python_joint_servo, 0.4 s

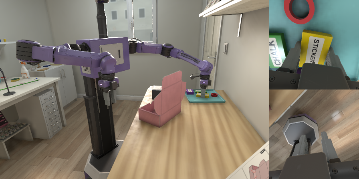R joints 122 69 52 131 -59 -93 85, 386 -248 967, 0 0 -100, 1 -100 0, 32. L joints 80 48 79 54 -60 -85 50, 602 434 840, 0 0 -100, 32 -95 0, 54. Torso joints 780. Base. Camera 1029 -730 1305, -66 68 -33, 73 68 -5
right.servo_j([2.136, 1.206, 0.910, 2.284, -1.024, -1.615, 1.478])
right.gripper.move(0.032)
left.servo_j([1.398, 0.830, 1.383, 0.945, -1.049, -1.481, 0.864])
left.gripper.move(0.054)
torso.move(0.780)
base.move(0.000, 0.000, 0.000)

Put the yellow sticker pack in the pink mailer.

right.servo_j([2.137, 1.206, 0.911, 2.284, -1.022, -1.615, 1.478])
left.servo_j([1.547, 0.936, 1.363, 1.172, -1.013, -1.617, 1.028])
left.gripper.move(0.051)
